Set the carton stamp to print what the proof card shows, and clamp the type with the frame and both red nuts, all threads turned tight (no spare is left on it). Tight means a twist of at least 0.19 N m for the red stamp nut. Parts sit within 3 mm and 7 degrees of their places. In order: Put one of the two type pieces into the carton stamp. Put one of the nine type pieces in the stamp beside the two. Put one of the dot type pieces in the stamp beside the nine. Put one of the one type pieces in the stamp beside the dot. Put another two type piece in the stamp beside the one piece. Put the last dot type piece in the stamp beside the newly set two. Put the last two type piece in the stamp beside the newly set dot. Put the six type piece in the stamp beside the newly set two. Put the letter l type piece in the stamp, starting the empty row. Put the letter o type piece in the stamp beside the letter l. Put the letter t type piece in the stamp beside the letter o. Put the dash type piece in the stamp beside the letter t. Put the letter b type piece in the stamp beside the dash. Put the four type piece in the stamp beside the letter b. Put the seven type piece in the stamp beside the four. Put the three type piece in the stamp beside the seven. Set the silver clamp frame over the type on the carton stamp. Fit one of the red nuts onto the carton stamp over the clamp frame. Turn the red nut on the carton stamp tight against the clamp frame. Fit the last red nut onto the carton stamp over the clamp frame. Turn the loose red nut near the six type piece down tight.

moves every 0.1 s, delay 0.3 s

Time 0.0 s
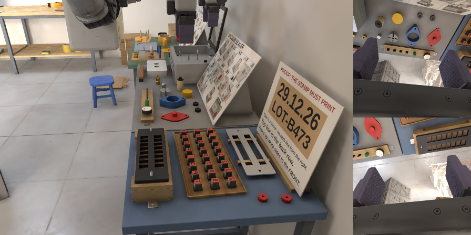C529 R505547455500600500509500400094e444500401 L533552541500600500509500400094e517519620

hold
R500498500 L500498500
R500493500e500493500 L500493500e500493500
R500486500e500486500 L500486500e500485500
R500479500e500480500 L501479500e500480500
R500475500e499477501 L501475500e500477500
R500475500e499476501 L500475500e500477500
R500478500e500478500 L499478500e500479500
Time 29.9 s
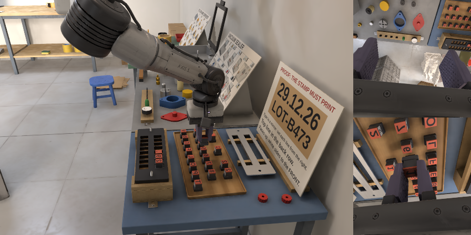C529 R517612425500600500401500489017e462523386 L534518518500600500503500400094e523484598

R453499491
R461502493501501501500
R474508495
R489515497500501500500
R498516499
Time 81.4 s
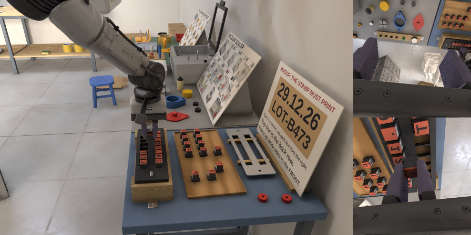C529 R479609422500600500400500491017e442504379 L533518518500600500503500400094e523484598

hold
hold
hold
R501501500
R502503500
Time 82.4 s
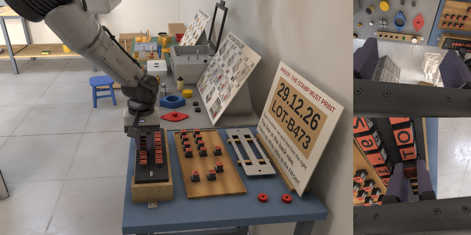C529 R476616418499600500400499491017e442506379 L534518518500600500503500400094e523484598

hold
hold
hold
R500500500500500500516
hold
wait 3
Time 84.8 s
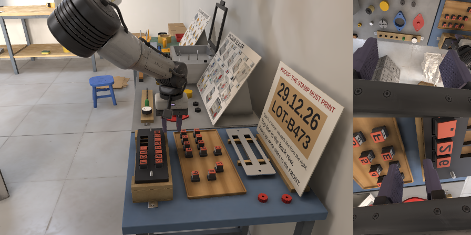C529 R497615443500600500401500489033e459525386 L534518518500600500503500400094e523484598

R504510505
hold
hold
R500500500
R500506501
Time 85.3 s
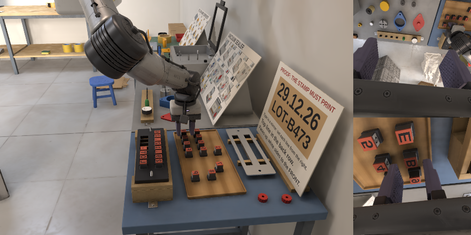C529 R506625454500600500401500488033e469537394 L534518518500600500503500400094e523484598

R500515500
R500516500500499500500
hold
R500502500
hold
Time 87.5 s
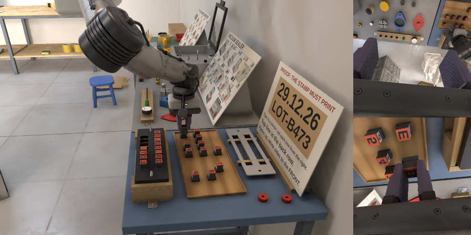C529 R504618451501600500401501487017e466531391 L534518518500600500503500400094e523484598

R464491467500501500500
R464495466500502500500
R468499469
R474503476
R483510485500501500500
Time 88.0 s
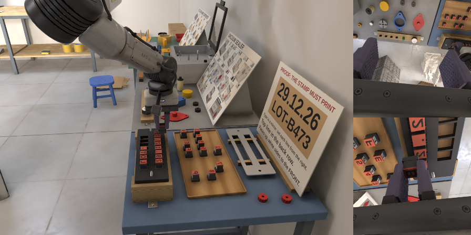C529 R486609435500600500401500489017e449514381 L534518518500600500503500400094e523484598

R493517493
R499516498
hold
hold
R500500499
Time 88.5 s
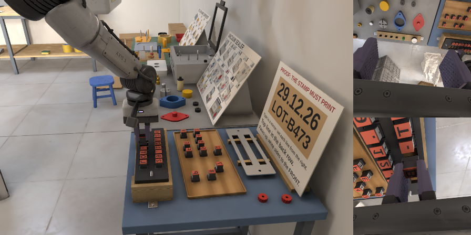C529 R475612424500600500400500491017e442506379 L533518518500600500503500400094e523484598

hold
R501501500
R501503500
R501506500
R500511501
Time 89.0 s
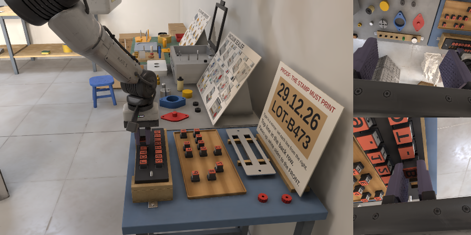C529 R475614424500600500400500491017e443507379 L534518518500600500503500400094e523484598

R499510501
R499506501
R500501500
hold
hold
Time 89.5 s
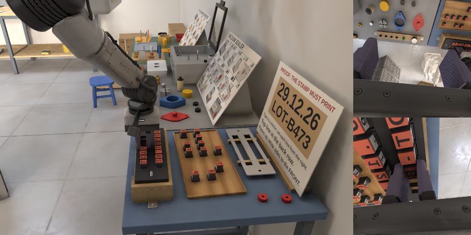C529 R475618424500600500400500491017e444510379 L534518518500600500503500400094e523484598

R500500500500500500516
hold
hold
hold
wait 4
R500494500
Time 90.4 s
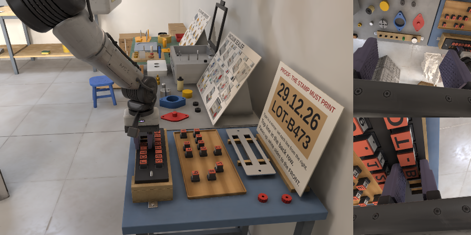C529 R475618424500600500400500491030e444510379 L534518518500600500503500400094e523484598

R500482500
R510479506
R527486519500499500500
R542496531
R547502536e533533511
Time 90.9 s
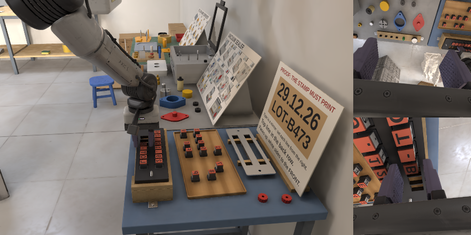C529 R475615424500600500400500491033e443508379 L534518518500600500503500400094e523484598

R547506535500499500500
R547509533
R546513533500499500500
R545518533
R539523529500499500500
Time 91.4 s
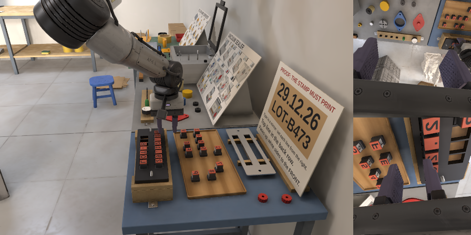C529 R495612438500600500401500490033e455520383 L534518518500600500503500400094e523484598

R530527522
R518522513500499500500e518515517
R507511505
hold
hold
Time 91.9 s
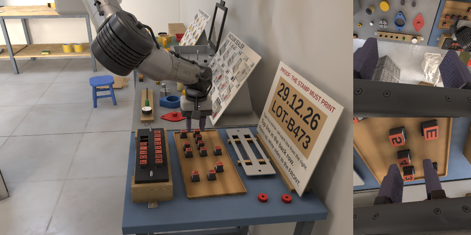C529 R516623454500600500401500488033e473537396 L534518518500600500503500400094e523484598

hold
R500510500
R500518500
R499514501
R499505500
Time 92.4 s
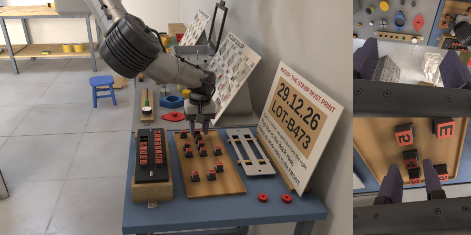C529 R518625455500600500401500488033e475539398 L534518518500600500503500400094e523484598

hold
hold
R500500500500500500467
hold
hold
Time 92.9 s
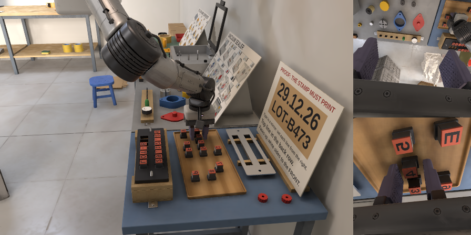C529 R518630455500600500401500488033e475541400 L534518518500600500503500400094e523484598

hold
hold
hold
R500497501
R500482501
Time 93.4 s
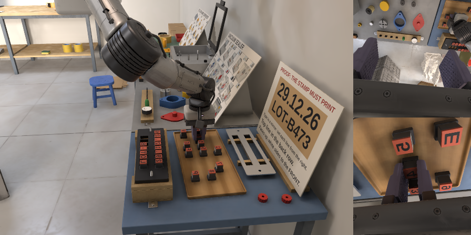C529 R518630455500600500401500488017e475541400 L534518518500600500503500400094e523484598

R498467499
R486462490
R471466482500501500500
R459474476
R454481473
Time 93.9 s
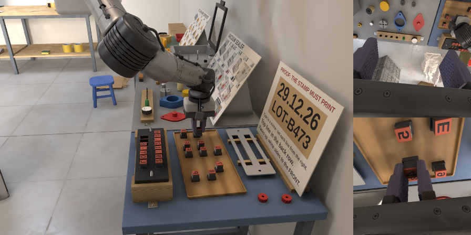C529 R517621455500600500401500488017e474538398 L534518518500600500503500400094e523484598

R453487472500501500500
R453490472
R452493472500501501500
R453496473500501501500
R460501476500501500500
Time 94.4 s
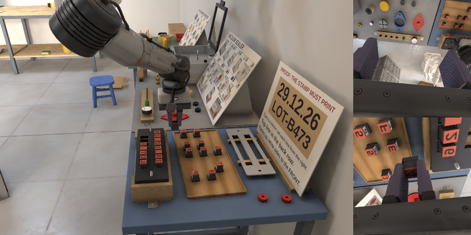C529 R495610442501600500401501489017e458523385 L534518518500600500503500400094e523484598

R470505482500501500500
R483512490
R495517496
R500513499
hold
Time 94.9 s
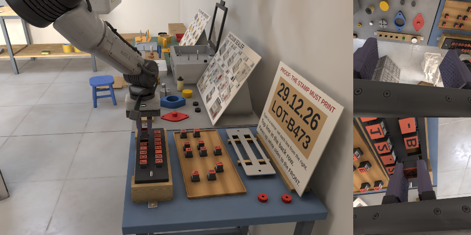C529 R475610430500600500400500491017e443508379 L533518518500600500503500400094e523484598

hold
hold
R501502500
R501504500
R501509500
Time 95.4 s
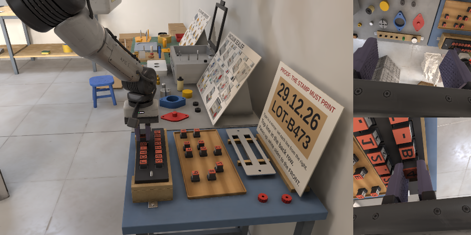C529 R475614429500600500400500491017e444510379 L534518518500600500503500400094e523484598

R500511500
R500508501
R500503500
hold
hold
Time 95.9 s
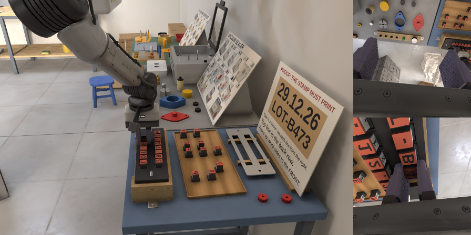C529 R475618429500600500400500491017e445513380 L534518518500600500503500400094e523484598

R500500500500500500516
hold
hold
hold
hold
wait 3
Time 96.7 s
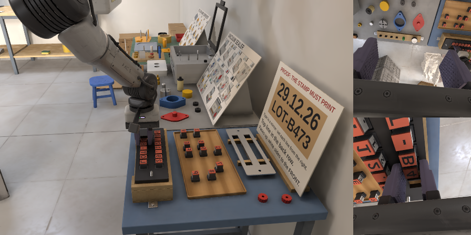C529 R475618429500600500400500491029e445513380 L534518518500600500503500400094e523484598

R500494500
R500482500
R510479497
R528486493500499500500
R544495490
R550500490500499500500
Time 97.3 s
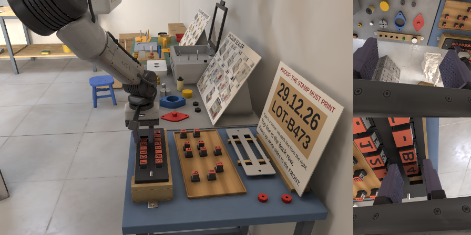C529 R475615429500600500400500491033e444511380 L534518518500600500503500400094e523484598

R551503489500498500500e521512505
R551506489
R551508489500498500500
R549510489
R547513489500499500500
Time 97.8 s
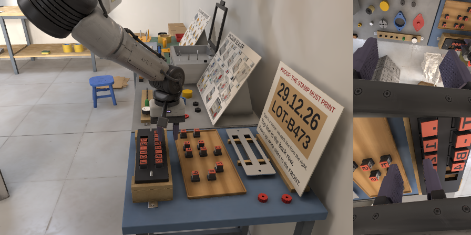C529 R496612424500600500401500489033e450513381 L533518518500600500503500400094e523484598

R547517489500499499500
R541522491500498499500
R531524494
R518520496
R506510498
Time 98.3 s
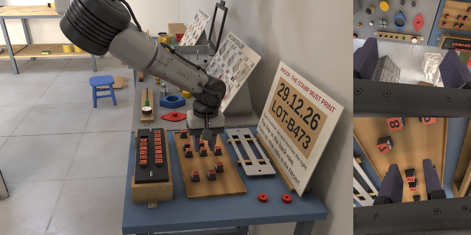C529 R522618418499600500401500487033e463524387 L534518518500600500503500400094e523484598

hold
hold
hold
R500510501500499500500
R500518501
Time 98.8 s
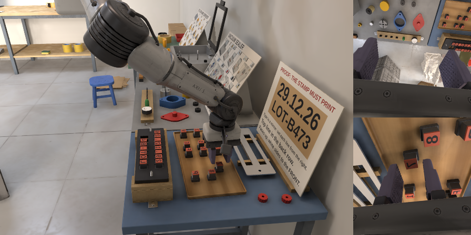C529 R530626416500600500401500485033e470530392 L534518518500600500503500400094e523484598

R499515501
hold
hold
hold
R501500501500500500467
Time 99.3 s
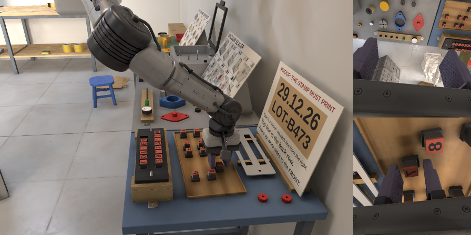C529 R530631417500600500401500484033e471533393 L534518518500600500503500400094e523484598

hold
hold
hold
hold
hold
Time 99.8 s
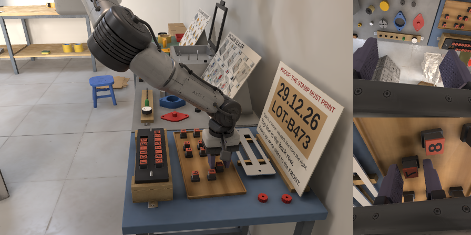C529 R530631417500600500401500484031e471533393 L534518518500600500503500400094e523484598

R500497500
R500483500
R497467500
R484463504500501500500
R469468509
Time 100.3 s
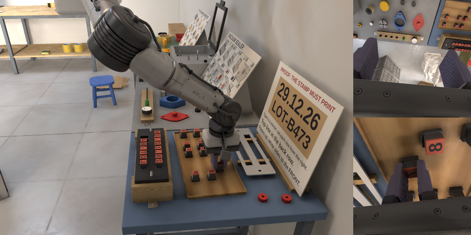C529 R530630417500600500401500484017e471533393 L534518518500600500503500400094e523484598

R457477514500501501500
R452482516500502501500
R451487516
R451490516500502500500
R450493516
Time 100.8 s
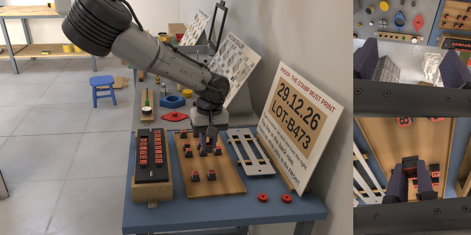C529 R519614420500600500401500486017e461522385 L534518518500600500503500400094e523484598

R450494516501501500500
R450496516501501501500
R451499515500502501500
R459502513500502500500
R468505510
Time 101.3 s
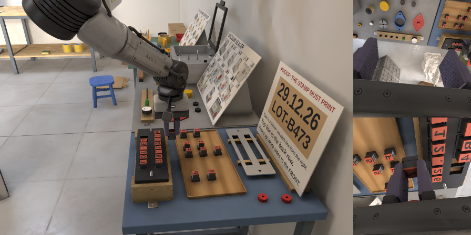C529 R493609429501600500401501488017e449513381 L534518518500600500503500400094e523484598

R483512505500501500500
R494517501
R500513500
hold
R501500499
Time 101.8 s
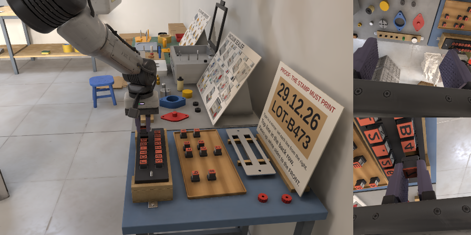C529 R474611434500600500400500491017e445511380 L533518518500600500503500400094e523484598

hold
hold
R501502500
R501504500
R500508500e506504502
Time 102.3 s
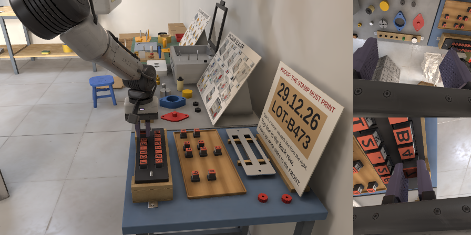C529 R474614434500600500400500491017e445514380 L534518518500600500503500400094e523484598

R500511500
R501508500
hold
R499501500
hold
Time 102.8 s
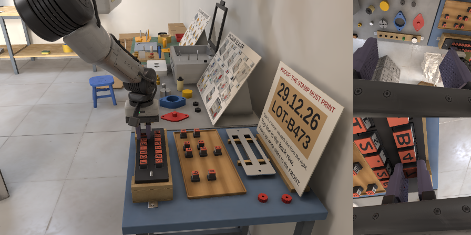C529 R475617434500600500400500491017e447515381 L534518518500600500503500400094e523484598

R500500500500500500516
hold
hold
hold
hold
hold
